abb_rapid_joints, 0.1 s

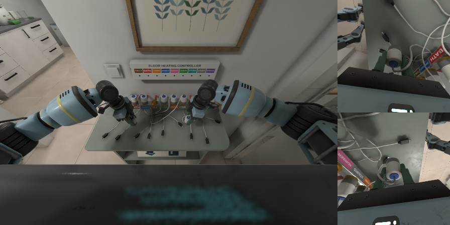R joints 80 34 -82 96 80 -75 -30, 465 -106 109, 0 26 -97, -100 0 0, 36. L joints 69 44 -66 100 77 -83 -38, 458 192 112, 0 -26 -97, 100 3 -1, 36. Torso joints 505. Base. Head 0 51. Camera 106 0 605, 63 0 -77, 0 -100 0
T_ROB_R: MoveAbsJ [79.9,34.0,-81.7,95.8,80.2,-75.2,-30.1], vmax, fine, tool0;
T_ROB_R: g_MoveTo 36.1;
T_ROB_L: MoveAbsJ [68.5,44.2,-65.9,100.4,77.4,-82.9,-37.7], vmax, fine, tool0;
T_ROB_L: g_MoveTo 36.3;
Set_torso [505.1];
Set_base [0.0,0.0,0.0];
Set_head [0.0,50.6];

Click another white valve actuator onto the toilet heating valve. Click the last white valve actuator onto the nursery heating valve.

T_ROB_R: MoveAbsJ [81.1,34.2,-79.4,94.4,77.2,-75.9,-12.2], vmax, fine, tool0;
T_ROB_R: g_MoveTo 0.0;
T_ROB_L: MoveAbsJ [70.7,39.1,-64.5,99.0,72.5,-84.4,-15.3], vmax, fine, tool0;
T_ROB_L: g_MoveTo 0.0;
Set_base [0.0,0.1,0.0];
Set_head [0.0,50.5];
